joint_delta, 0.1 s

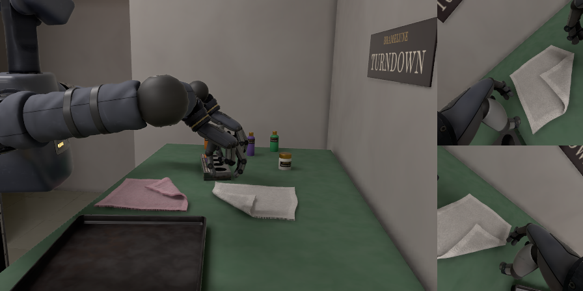R joints 100 17 -96 104 -120 93 -77, 542 -14 116, 4 -1 -100, 96 -29 4, 47, tips 15 16 124, 24 78 125, 6 78 126, -10 40 66, -22 39 60. L joints 73 51 -63 106 62 -73 35, 587 204 116, 3 -1 -100, -96 29 -4, 46, tips 15 -16 124, 24 -78 125, 7 -78 125, -10 -40 66, -22 -39 60. Torso joints 580. Base. Camera 405 -1006 404, 12 97 -21, 99 -12 1

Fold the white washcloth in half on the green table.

R495502492503491502510499t500500500i500500500m501500500r500500499l500500500 L501459492461483511490501t500500500i500500500m500500500r500500500l500500500 B500500500
